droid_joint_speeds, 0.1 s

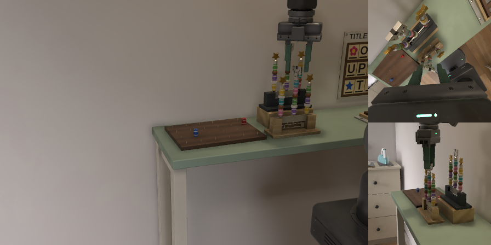R joints -16 14 91 0 75 -131, 452 42 1035, 0 0 -100, -55 -83 0, 38. Torso joints 387. Camera -578 574 1262, 93 -19 -33, -21 -98 -1

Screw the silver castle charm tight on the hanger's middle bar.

[0.05, 0.02, -0.03, 0.08, 0.03, -1.88, 1.00, 0.000]
